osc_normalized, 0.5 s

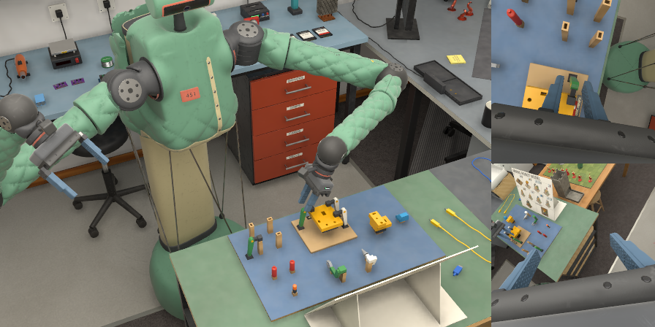R 575 -550 550, 63 38 -67, 47 -88 -6, 110. L 630 69 131, -9 -40 -91, -97 23 -1, 30. Base. Camera 1600 -786 1395, -64 42 -65, 58 81 -4

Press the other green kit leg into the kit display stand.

[0.004, -0.004, -0.003, 0.000, 0.000, 0.000, -1.00, -0.030, -0.681, 0.023, -0.016, 0.014, -0.001, 0.46, 0.000, 0.000, 0.001]
